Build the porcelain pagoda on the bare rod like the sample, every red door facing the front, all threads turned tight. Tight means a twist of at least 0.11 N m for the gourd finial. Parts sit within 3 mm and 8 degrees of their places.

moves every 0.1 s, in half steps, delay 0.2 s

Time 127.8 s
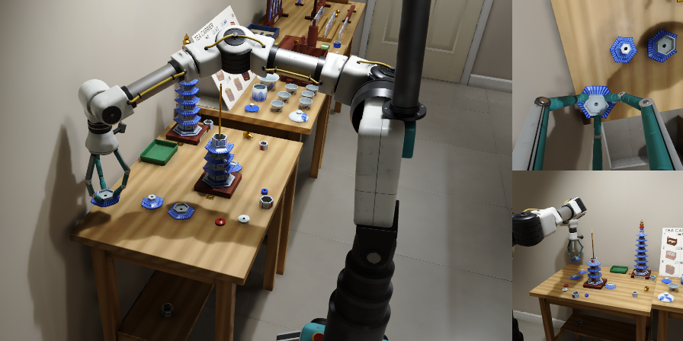C533 R413716549499600499557500418039t500474699i519510699m474515700e499617578

R567380544500472497500e557426568
R570380544500472497500e561432566
R571382545500472497500e565438565
R575386547500472500500e569442567
R578390547500472500500i494493498m510490497
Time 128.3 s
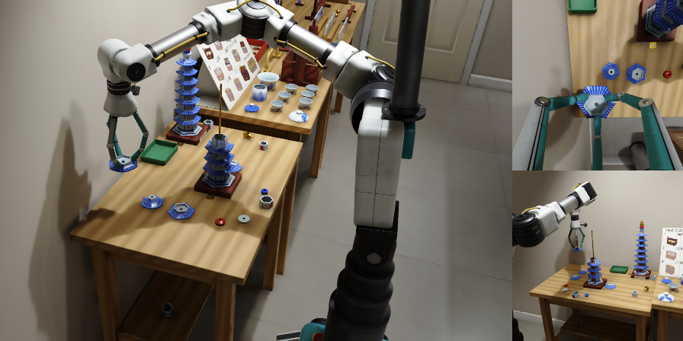C533 R427692559499600499572500431039t500474699i519510699m474515700e511601594

R581392547501472499500
R582392548501472499500
R585394548500472497500e578464555
R585394548499472499500e581466553
R587396550499472499500e580470548
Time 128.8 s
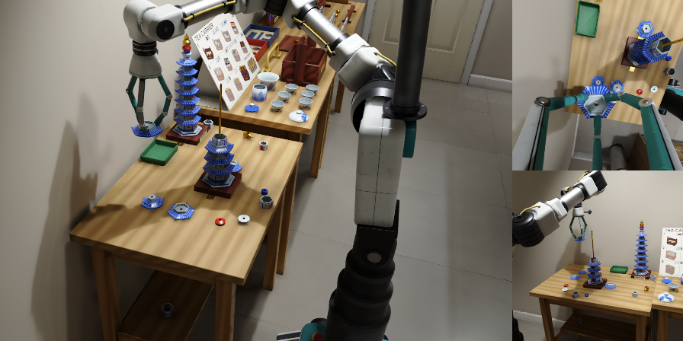C533 R441672568499600499584501445039t500474699i519510699m474515700e528591607

R587398550501472499500e581476547
R589400550501474499500e580484546
R591408551501474499500e581490544
R596430554501478499500e585502548
R601454559501484499500e591514554
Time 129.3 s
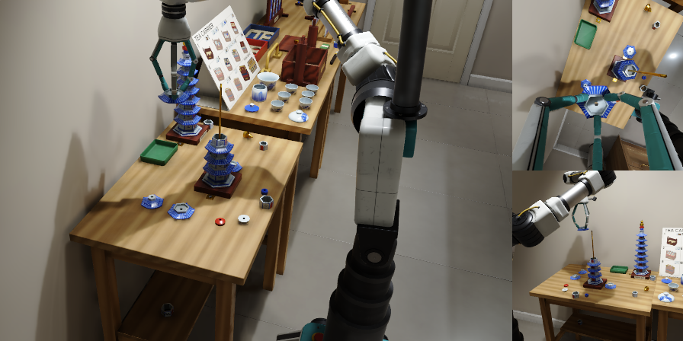C533 R459652578499600499593500462039t500474699i519510699m474515700e545586617

R603482562501490499500e592528559
R599500560e591538557
R585510551e580540548
R567514538499498499500e563536537
R542508524t500510498m509490497e539526523
